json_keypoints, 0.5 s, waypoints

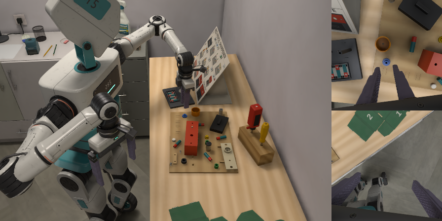R 330 -310 301, 0 0 -100, -36 -93 0, 128. L 369 325 97, 0 0 -100, 60 -80 0, 31. Base. Camera 722 -875 1094, -27 72 -64, 94 34 -3
{"right": {"points": [329.7, -310.0, 421.3, 356.5, -241.1, 301.3, 303.1, -379.1, 301.3]}, "left": {"points": [369.7, 325.8, 216.6, 384.7, 305.1, 96.6, 354.2, 345.7, 96.5]}, "base": [0.0, 0.0, 0.000]}

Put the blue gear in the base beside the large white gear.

{"left": {"points": [368.4, 325.7, 147.4, 383.4, 305.5, 27.4, 353.2, 346.1, 27.5]}, "base": [0.0, 0.1, 0.000]}
